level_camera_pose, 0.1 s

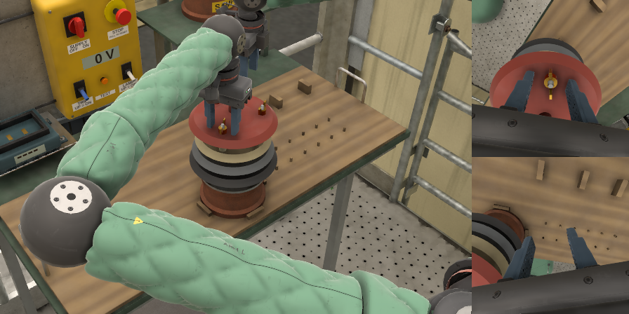R 41 790 1225, 0 100 0, 45 0 89, 46. L -18 762 970, 0 100 0, -90 0 43, 46. Base. Camera 1043, 1 66 75, 100 -1 0
R510697556500600500545500589046 L495690492500600500410500543046 B500500500

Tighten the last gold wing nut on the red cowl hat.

R510697556500600500545500590046 L496691492500600500410500543006
